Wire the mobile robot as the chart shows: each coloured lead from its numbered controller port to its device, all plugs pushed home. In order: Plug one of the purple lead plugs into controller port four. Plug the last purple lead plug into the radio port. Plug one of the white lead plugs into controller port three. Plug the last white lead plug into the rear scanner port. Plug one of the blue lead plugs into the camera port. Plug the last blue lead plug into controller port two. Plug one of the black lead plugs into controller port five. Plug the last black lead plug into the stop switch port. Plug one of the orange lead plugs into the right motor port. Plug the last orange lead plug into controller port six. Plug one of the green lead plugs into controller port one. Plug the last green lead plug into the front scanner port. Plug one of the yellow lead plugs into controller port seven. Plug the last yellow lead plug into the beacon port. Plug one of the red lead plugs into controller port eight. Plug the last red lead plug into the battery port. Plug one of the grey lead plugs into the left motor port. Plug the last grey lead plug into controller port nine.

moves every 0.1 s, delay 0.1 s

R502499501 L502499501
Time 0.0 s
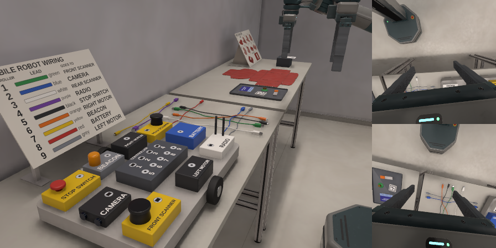C523 R617565595500600500462500407128e676510655 L615552472500600500462500407128e674491411

R502497501 L502497501
R502492501e499494499 L502491501e498492502
R501484500e498486498 L501483500e498484501
R501475500e498478498 L501475500e498476501
R502469500e499473498 L502469500e499471502
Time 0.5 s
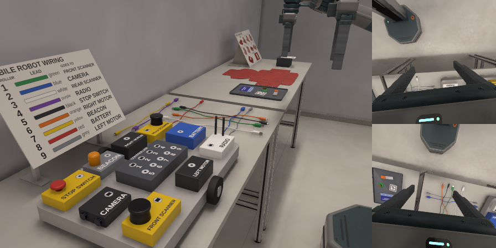C523 R617562595500600500462500407128e676506655 L615549472500600500462500407128e674487411

R502466501e499471498 L502466501e499470503
R502468501e499472498 L502467501e499470503
R502471501e499474498 L502471501e498472502
R502474500e498475498 L502473501e498473502
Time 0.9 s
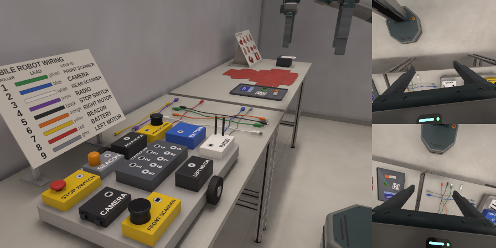C523 R617552595500600500462500407128e677496655 L615538472500600500462500407128e674477411

R501474500e498476499 L502474501e498474501
R501473500e498475499 L502473500e498473501
R502472501e499474499 L502472500e498472501
R502472501e499473499 L502471500e498472502
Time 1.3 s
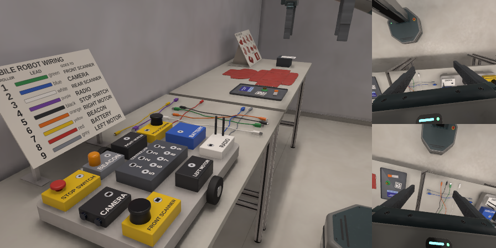C523 R617543594500600500462500407128e677487655 L615529472500600500462500407128e674468411

R502473501e499475499 L502472501e497473502
R502477501e498477499 L502477501e496475501
R502485501e498484500 L501485501e496482500
hold
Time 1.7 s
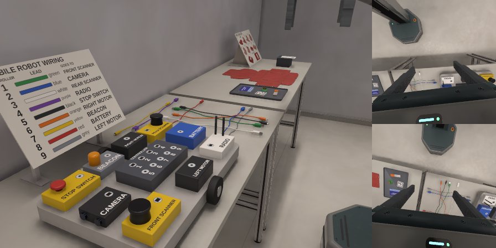C523 R617534595500600500462500407128e677479655 L615521472500600500462500407128e674460411

hold
R501498500
hold
hold
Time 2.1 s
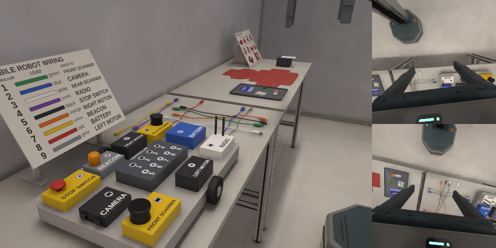C523 R617534595500600500462500407128e676478655 L614520472500600500462500407128e674459411

hold
hold
hold
L502499499
L503500497501499500500
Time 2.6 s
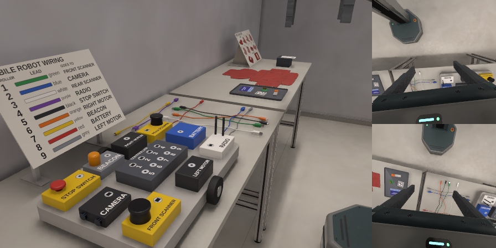C523 R617533594500600500462500407128e676478655 L614520472500600500462500407128e674459411

R502499501 L504501495
L504503493502499500500e503507494
L504504491502499500500e504508492
L505506490503499500500e506511490
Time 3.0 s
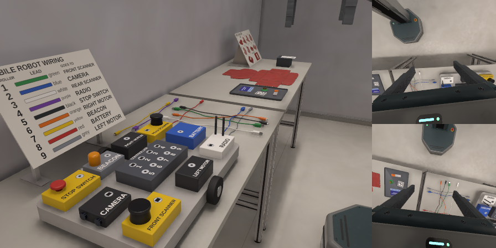C523 R617533594500600500462500407128e676478655 L615521470500600502463502407128e675461409

L506507489503498499500e504515489
L506509489504498499500e506518487
L506511488504498499500e506520486
L507513489505499499500e506522486
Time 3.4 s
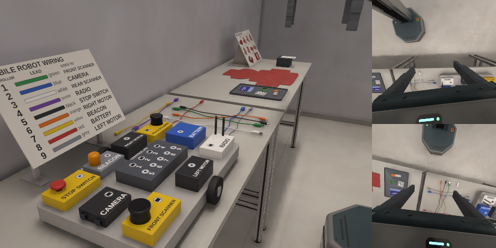C523 R617534595500600500462500407128e676478655 L616524466501600506465506406128e677466405

L508515490505499499500e505526485
L508517491506500498500e503529486
L507518493506500498500e502532486
L507520496507501498500e501532488
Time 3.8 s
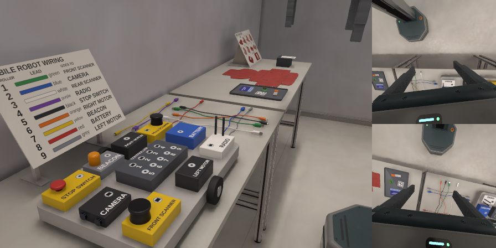C523 R617533594500600500462500407128e676478655 L618530462503599514466514407128e680478398

L506522500507502498500e498535489
L506524504507503498500e496538490
L506524508507504498500e491541493
L506525512507505498500e491541494
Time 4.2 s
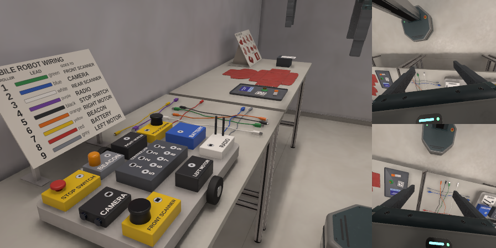C523 R617533594500600500462500407128e677478655 L620538463505597522464523410128e680491394

L505524516507507498500e486541498
L505524521507508498500e482542501
L504523525507509498500e477544504
L503521530507510499500e474544508
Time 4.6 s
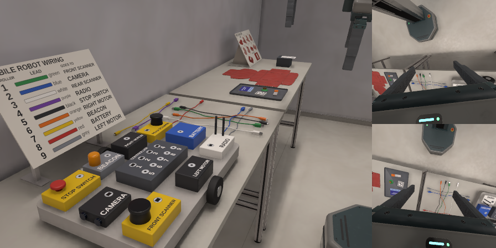C523 R617533595500600500462500407128e677478655 L621546468509595529458530414128e677500393

L503519534506511499500e472543512
Re498500497 L503517537505513500500e468539515
L503514540505514500500e466535518
L503511543504515501500e462530523
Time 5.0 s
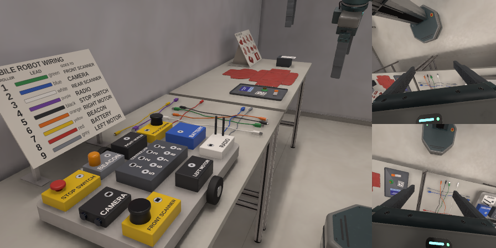C523 R617534595500600500462500407128e677478655 L621553480515593535447537424128e667516397

L503508547503516502500e459524526
L503506545502516503500e460518529
L504503544501516503500e460513531
L505500543500516504500e462508531
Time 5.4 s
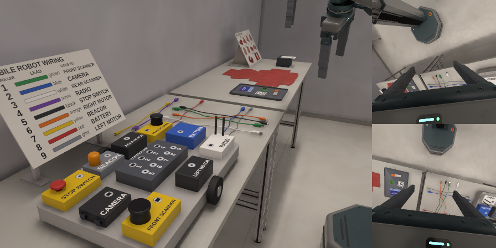C523 R617534595500600500462500407128e677478655 L621556493519592534434538435128e656522404

L505498542499516505500e462502533
L506497541499516505500e463497535
L506495539498516506500e466493533
L506494536497515506500e468489533
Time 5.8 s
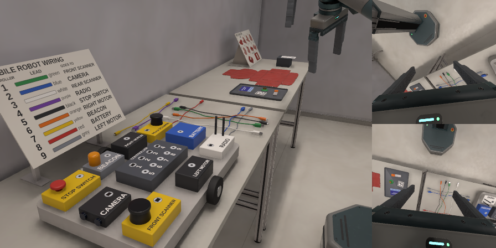C523 R617533595500600500462500407128e677478655 L623556509520594528420532450128e641523417

L506493533496515507500e470486533
Re498502498 L506493530495514507500e472483534
L506492527495514507500e474481534
Re498501498 L506491525494513507500e477478532
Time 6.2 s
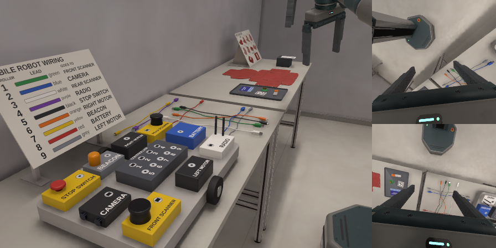C523 R617533595500600500462500407128e677478655 L624554519517597520410523463128e631517428

L505491522494512507500e480477530
L505491519494511507500e483476528
L504491517495510507500e486477526
L504492514495509507500e488479525
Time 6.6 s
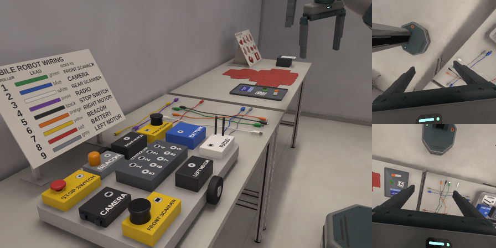C523 R617533595500600500462500407128e677478655 L625551526511599511404514474128e625509438

L503492512495508507500e490479523
L503493510495507506500e492480520
L502493509495506505500e493481519
L502494507496505504500e495484516
